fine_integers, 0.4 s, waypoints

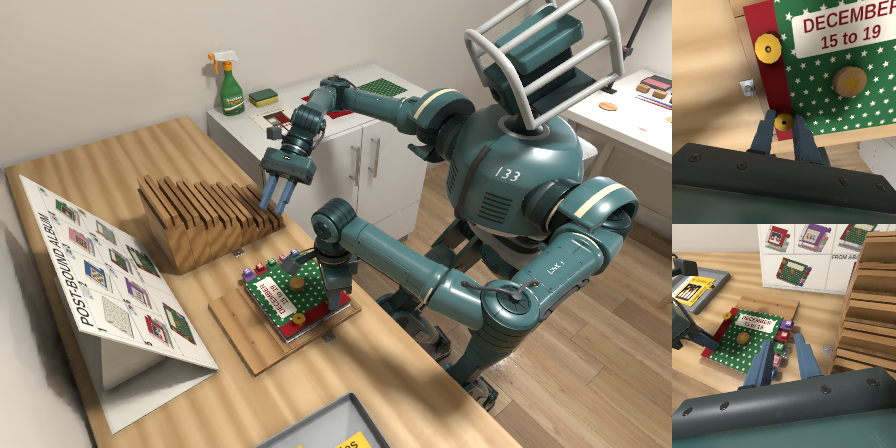R 515 -200 146, 67 46 -58, 57 -82 0, 28. L 488 15 52, 0 0 -100, -30 -95 0, 24. Base. Camera 775 483 749, -39 -63 -67, -86 51 2
51539,-20038,14591,-24590,-7632,-12660,2790,48840,1473,5246,-31034,4826,21,2369,0,0,0

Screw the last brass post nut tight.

51527,-20040,14601,-24589,-7633,-12661,2790,48838,1461,5349,-25303,18598,13,1985,4,3,2
